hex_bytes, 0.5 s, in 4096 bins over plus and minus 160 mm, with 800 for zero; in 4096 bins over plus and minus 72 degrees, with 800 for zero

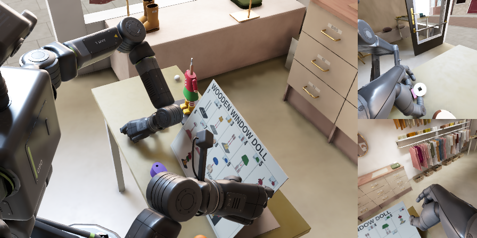R 154 606 432, 30 65 70, 92 0 -39, 24, tips 15 20 124, 15 74 125, 6 43 74, -10 40 66, -21 39 60. L -147 974 935, -10 87 48, 98 0 21, 29, tips 16 -16 108, 16 -77 108, 7 -43 74, -10 -40 66, -21 -39 59. Base. Camera 982, 1 70 72, 100 -1 0

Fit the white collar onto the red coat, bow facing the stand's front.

7FD8017FB800800800BEC8008008008008008008008008008008008008008008007F67FD8A6800800800B288008227F58017CF80680080082280080081A80080081A800800800
